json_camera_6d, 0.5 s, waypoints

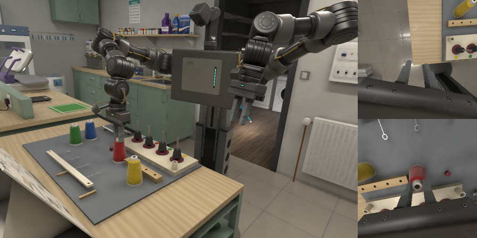R -246 79 931, -4 95 30, -73 -23 65, 25. L 188 1 721, -22 96 19, -49 -28 82, 30. Base. Camera 476, 4 -95 -30
{"right": {"position": [-0.246, 0.079, 0.931], "rotation": [-0.685, 0.193, -0.702, -0.727, -0.234, 0.645], "gripper": 0.025}, "left": {"position": [0.188, 0.001, 0.721], "rotation": [-0.841, -0.090, -0.533, -0.492, -0.282, 0.824], "gripper": 0.030}, "base": [0.000, 0.000, 0.000]}

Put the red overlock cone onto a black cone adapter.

{"right": {"position": [-0.213, -0.002, 0.937], "rotation": [-0.685, 0.193, -0.702, -0.727, -0.233, 0.646], "gripper": 0.000}, "left": {"position": [0.188, 0.001, 0.721], "rotation": [-0.842, -0.092, -0.532, -0.490, -0.283, 0.825], "gripper": 0.030}, "base": [0.000, 0.000, 0.000]}
